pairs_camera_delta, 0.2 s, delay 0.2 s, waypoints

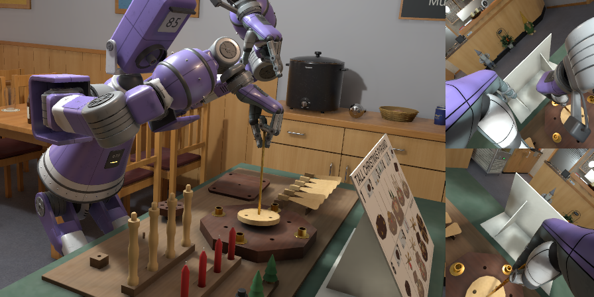R 98 -15 1075, -3 98 21, 98 7 -20, 0, tips 16 37 125, 17 52 126, 6 44 67, -10 42 59. L 93 -194 1140, -6 97 25, -74 -21 64, 72, tips 15 12 123, 16 -106 124, 6 -44 74, -10 -40 66. Base. Camera 485, 6 -97 -25

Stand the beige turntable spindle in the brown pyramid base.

R: position x=+0 y=+5 z=-6 rotation rx=+2.2 ry=-4.3 rz=-1.0 thumb thumb_x=+1 thumb_y=+11 thumb_z=-3 index index_x=+1 index_y=-6 index_z=-2 ring ring_x=+0 ring_y=-1 ring_z=+1 | L: position x=+0 y=+0 z=+0 rotation rx=-0.1 ry=+0.0 rz=-0.1 grip=-1 thumb thumb_x=+0 thumb_y=+0 thumb_z=+0 index index_x=+0 index_y=+0 index_z=+0 middle middle_x=+0 middle_y=+0 middle_z=+0 ring ring_x=+0 ring_y=+0 ring_z=+0 | base forward=+0 left=+0 turn_left=+0.0
